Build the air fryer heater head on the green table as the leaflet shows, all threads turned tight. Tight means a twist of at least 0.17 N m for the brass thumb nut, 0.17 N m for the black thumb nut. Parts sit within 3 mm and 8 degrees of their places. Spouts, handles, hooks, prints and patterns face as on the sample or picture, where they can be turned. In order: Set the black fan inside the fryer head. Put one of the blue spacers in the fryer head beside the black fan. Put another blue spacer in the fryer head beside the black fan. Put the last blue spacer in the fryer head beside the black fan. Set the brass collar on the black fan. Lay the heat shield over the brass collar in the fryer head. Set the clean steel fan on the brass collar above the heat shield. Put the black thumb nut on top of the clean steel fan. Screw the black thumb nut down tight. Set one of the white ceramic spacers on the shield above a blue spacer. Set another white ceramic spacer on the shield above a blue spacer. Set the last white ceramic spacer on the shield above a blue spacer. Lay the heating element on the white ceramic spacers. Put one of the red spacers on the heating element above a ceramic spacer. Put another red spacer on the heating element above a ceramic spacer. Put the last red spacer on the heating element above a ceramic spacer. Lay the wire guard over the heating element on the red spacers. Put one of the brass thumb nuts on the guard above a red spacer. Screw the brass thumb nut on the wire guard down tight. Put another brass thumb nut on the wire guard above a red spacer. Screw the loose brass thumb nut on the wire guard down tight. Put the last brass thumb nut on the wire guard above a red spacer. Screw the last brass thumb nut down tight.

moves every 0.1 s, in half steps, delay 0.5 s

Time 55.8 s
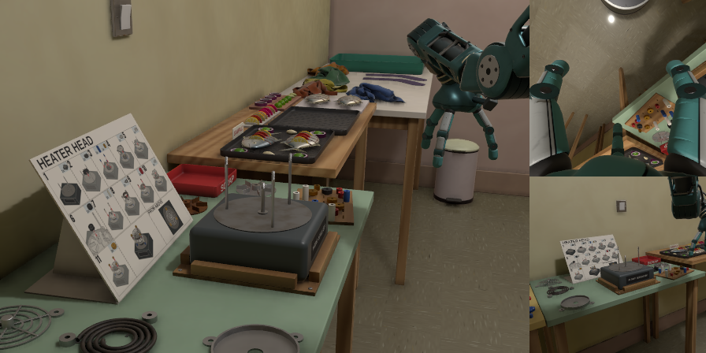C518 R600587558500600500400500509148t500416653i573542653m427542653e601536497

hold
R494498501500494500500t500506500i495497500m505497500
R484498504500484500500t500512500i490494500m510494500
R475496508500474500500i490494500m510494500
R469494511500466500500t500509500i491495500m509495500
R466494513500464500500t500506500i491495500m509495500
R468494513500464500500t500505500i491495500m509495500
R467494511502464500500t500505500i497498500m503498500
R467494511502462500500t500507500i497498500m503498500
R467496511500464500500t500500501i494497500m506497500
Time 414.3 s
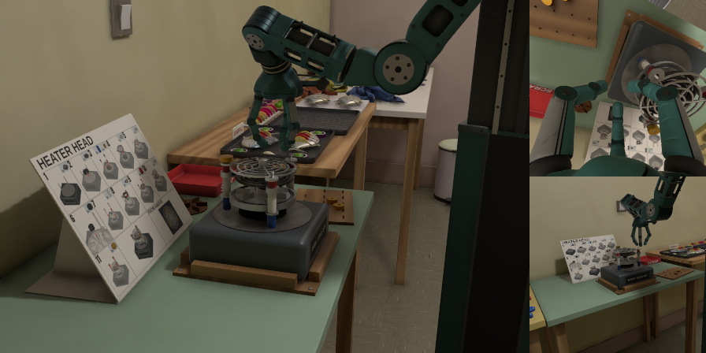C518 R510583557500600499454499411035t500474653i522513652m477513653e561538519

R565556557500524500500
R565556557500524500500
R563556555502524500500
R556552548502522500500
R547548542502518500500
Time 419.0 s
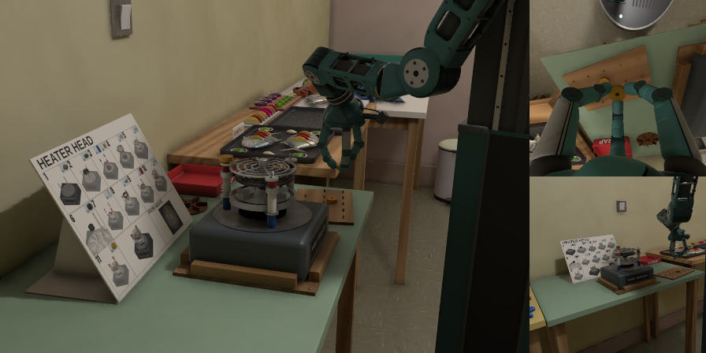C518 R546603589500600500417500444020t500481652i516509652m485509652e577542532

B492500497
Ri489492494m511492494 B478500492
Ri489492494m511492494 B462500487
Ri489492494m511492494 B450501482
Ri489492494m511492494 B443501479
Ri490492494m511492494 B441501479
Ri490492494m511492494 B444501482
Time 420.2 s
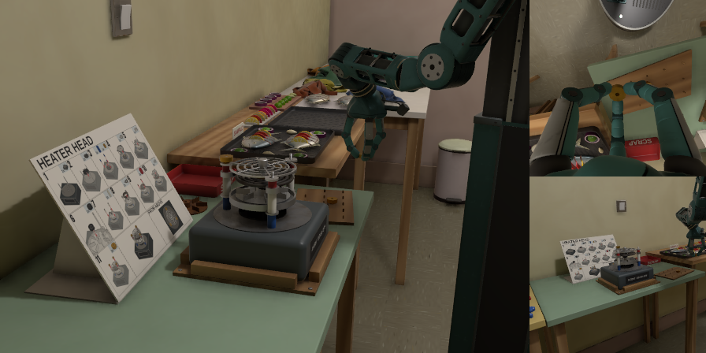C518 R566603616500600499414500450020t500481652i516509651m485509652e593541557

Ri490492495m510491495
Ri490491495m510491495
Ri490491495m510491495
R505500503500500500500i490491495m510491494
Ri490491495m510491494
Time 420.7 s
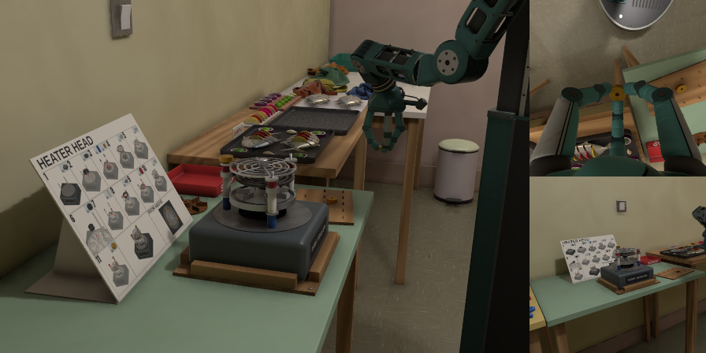C518 R579603632499600499412499453020t500481652i516509651m485509652e603541571

Ri490491494m510491494
Ri490491494m510491494
Ri490491494m510490494
R500498500i490491494m510490494
R497488496500492500500i490491494m510490494
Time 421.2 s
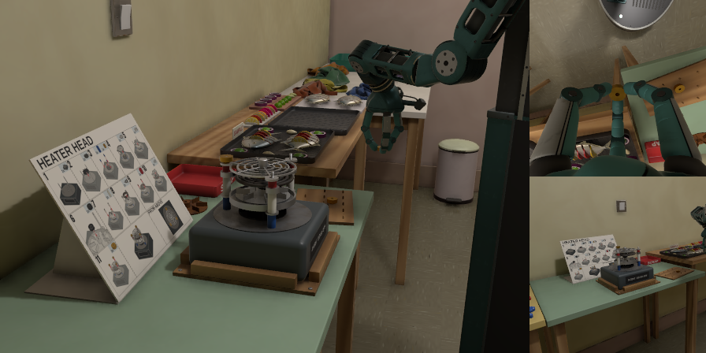C518 R578603631500600500412500453020t500481652i516509652m485509652e603542571

R492476487500480500500i490491494m510490494
R483474468500470500500i491491494m510490494
R472476449500466500500i491491494m510490494
R467482440500464500500i491491495m510490494
R464484436500462500500i491491495m510490494
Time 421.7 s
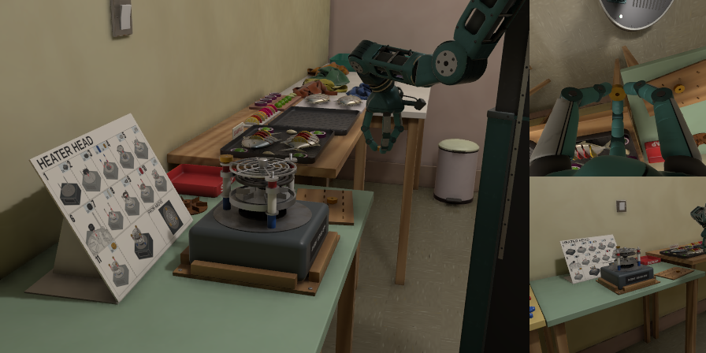C518 R578603631500600500412500453020t500481652i516509652m485509652e603542571

R462486437500460500500i491491495m510490494
R462486437500462500500i491490495m510490494
R462486437498462500500i491490494m509490494
R462486437498462500500i491490494m509490494
R462486437500462500500i491490494m509490494
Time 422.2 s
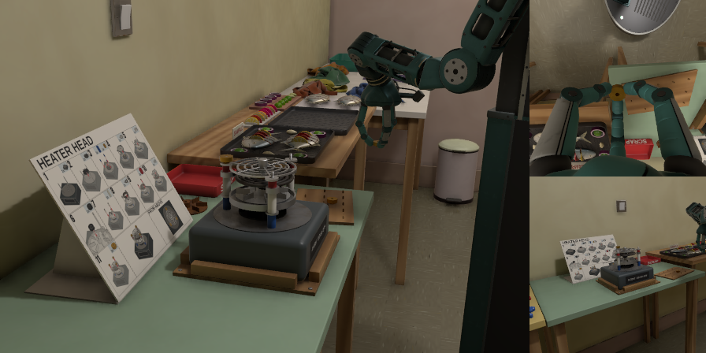C518 R573598623500600500424500435020t500481652i516509652m485509652e605545562

R462486437500462502500i491490495m509490494
R464486436498462502500i491490495m509490494
R464486436498462500500i491490494m509490494
R462484437500462500500i491490494m509490494
R462486437500462500500i491490494m509490494
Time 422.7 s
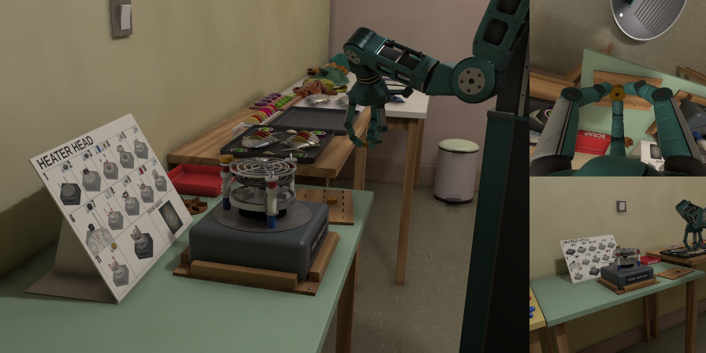C518 R563593605501600500455500411020t500481652i516509652m485509652e608548553

R462486437498462500500i491490494m509490494
R462486437498462500500i492490494m509490494
R462484437498462500500i492490495m509490495
R462484437498462500500i492490495m509490494
R462486437500462502500i492490495m509490494
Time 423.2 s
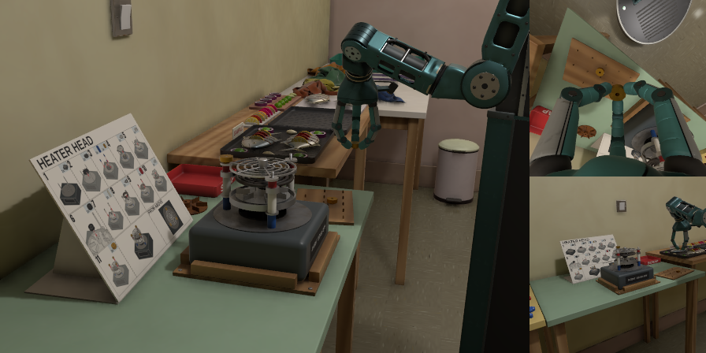C518 R553589588500600501488501401020t500481652i516509652m485509652e610549547

R464486436500462500500i492490495m509490494
R464486436498462500500i492490495m509490494
R462486437498460500500i492490495m509490494
R462486437498462500500i492490495m508490494
R462486437500462500500i492490495m508490494
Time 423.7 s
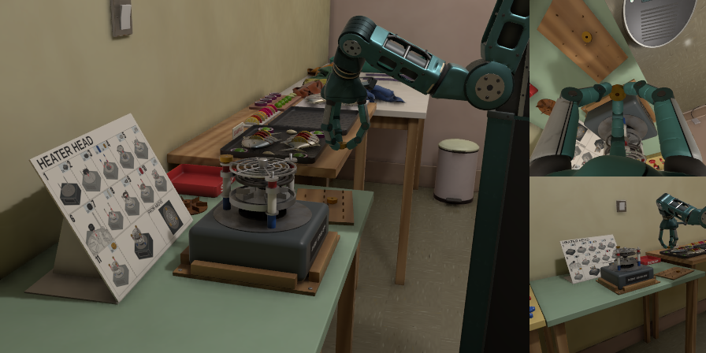C518 R543586571501600500523500403020t500481652i516509651m485509652e608549543

R462484437500462500500i492490495m508490494
R464484435498462500500i492490495m508490495
R462484435498462502500i492490495m508490495
R464486436500462500500i492490495m508490495
R462486437500462500500i492490495m508490495
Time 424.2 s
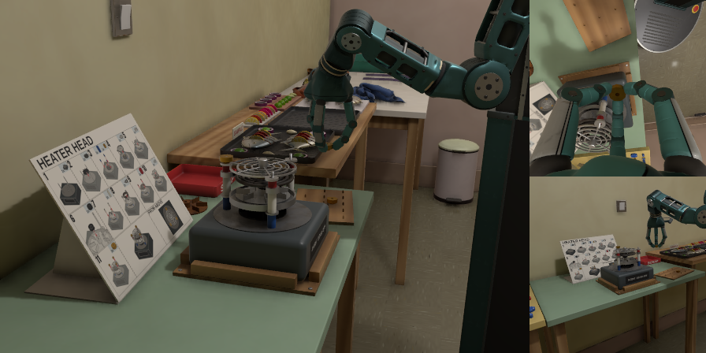C518 R533582554500600500556500417020t500481652i516509651m485509652e604548540

R462486437498462500500i492490495m508490495
R462484437498462502500i492490495m508490495
R464484436498462500500i492490495m508490495
R465486438500462500500i492490495m508490495
R463486439500462500500i493490495m508490495
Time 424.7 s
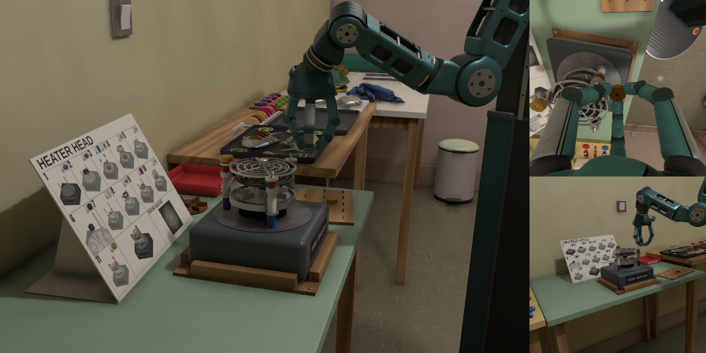C518 R523578537500600501581500441020t500481652i516509651m485509652e597546535

R465490440498462500500i493490495m508490495
R470496446498464500500t500513494i493490495m508490495
R478506463498470502500i493490495m508490495
R489514481498478502500i493490495m508490495
R497512494498488500500i493490495m508490495
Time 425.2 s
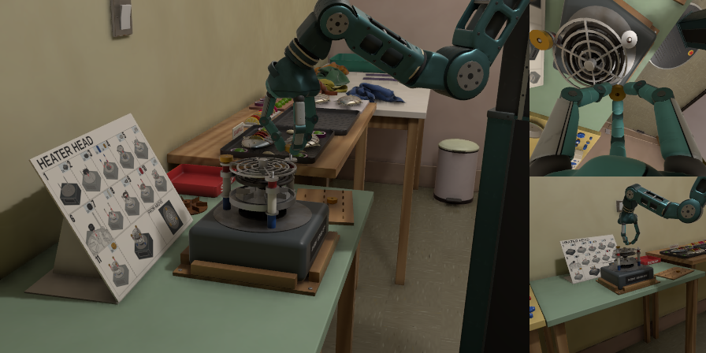C518 R513574520501600501596500473020t500481652i516509651m485509652e589541530

Ri493490495m508490495
R500500500i493490495m508490495
Ri493490495m508490495
Ri493490495m508490495
R500500500i493490495m507489495
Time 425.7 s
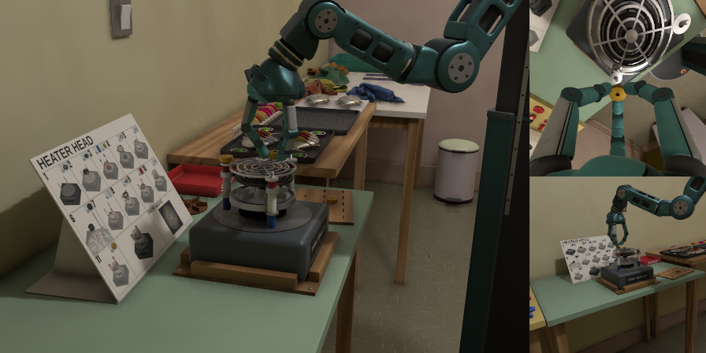C518 R506575509500600500600500502020t500481652i516509651m485509652e584538527

Ri493490495m507489495
R498500500i493490495m507489495
Ri493490495m507489495
Ri493489495m507489495
Ri493489495m507489495
Ri493489495m507489495
R500504502i493489495m507489495
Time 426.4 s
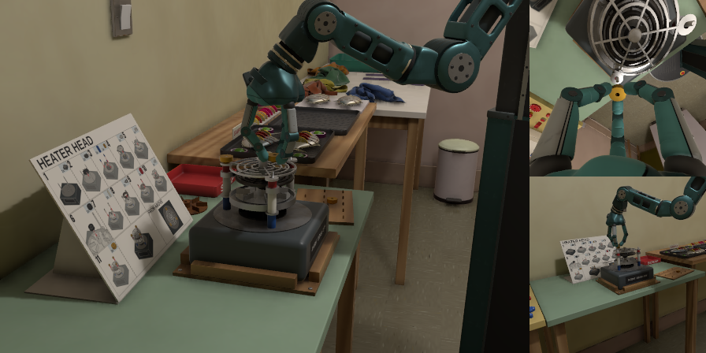C518 R506575508500600500600500504020t500481652i516509651m485509652e584538527

R499512506i493489495m507489495
R497520507i493489495m507489495
R499520504i493489495m507489495
R500516500i493489495m507489495
R500512500i493489495m507489495
R500512500i493489495m507489495
R500514500i493489495m507489495
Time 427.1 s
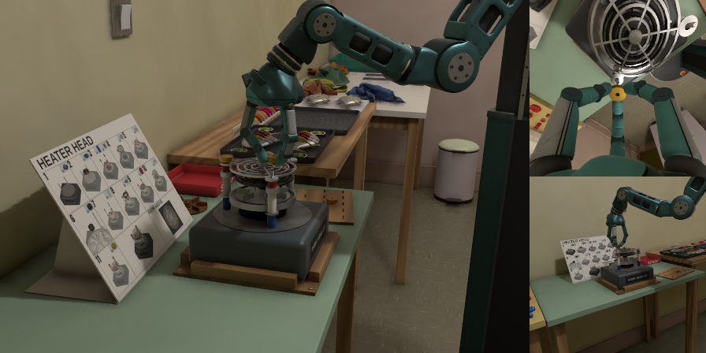C518 R506577509500600500600500504020t500481652i516509651m485509652e584538527

R500512500i493489495m507489495
Ri493490495m507489495
R502502498500500502500i493489495m507489495
Ri493489495m507489495
Ri493489495m507489495
